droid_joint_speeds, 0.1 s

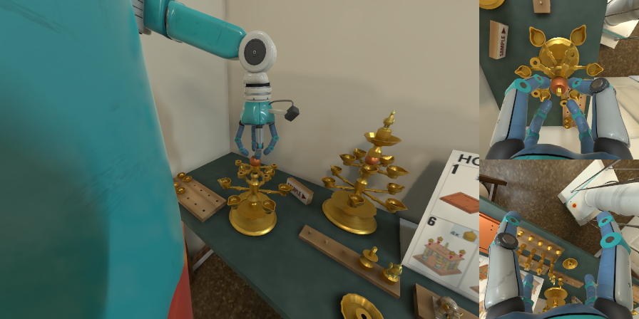R joints 64 47 -70 137 74 -94 5, 276 -150 251, 0 0 -100, -8 100 0, 126, tips 0 -73 123, 72 0 123, 0 72 123, -72 0 123. L joints 55 90 -70 123 86 -69 110, 349 388 244, 1 -3 -100, -45 -89 2, 37, tips 0 26 123, 25 0 123, 0 -25 123, -25 0 123. Torso joints 561. Base. Head 60 28. Camera 121 79 423, 44 76 -47, 87 -50 0

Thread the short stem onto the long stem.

[0.00, -0.01, 0.00, -0.01, 0.00, 0.00, 0.00, 0.00, 0.000, 0.000, 0.000, 0.000, 0.000, 0.000, 0.000, 0.000, 0.000, 0.000, 0.000, 0.000, 0.23, -0.11, 0.17, 0.22, 0.23, -0.27, 0.33, 0.70, 0.000, 0.000, 0.000, 0.000, 0.000, 0.000, 0.000, 0.000, 0.000, 0.000, 0.000, 0.000, 0.000, 0.000, 0.000, 0.00, 0.00, 0.00]
